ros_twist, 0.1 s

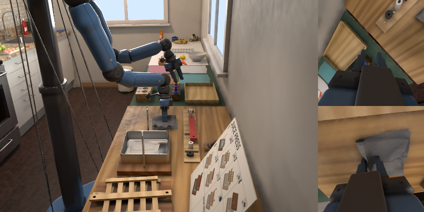R 446 -12 14, -1 -8 -100, -12 -99 8, 29. L 567 193 172, 34 -6 -94, -89 -35 -30, 34. Base. Camera 232 -1426 709, 12 91 -40, 99 -14 -3

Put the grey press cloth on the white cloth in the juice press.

right_twist: {linear: {x: -0.003, y: -0.018, z: 0.002}, angular: {x: -0.01, y: 0.04, z: 0.00}}
right_gripper: {position: 0.024}
left_twist: {linear: {x: 0.000, y: 0.000, z: 0.000}, angular: {x: 0.00, y: 0.00, z: 0.00}}
left_gripper: {position: 0.034}
cmd_vel: {linear: {x: 0.000, y: 0.000}, angular: {z: 0.00}}
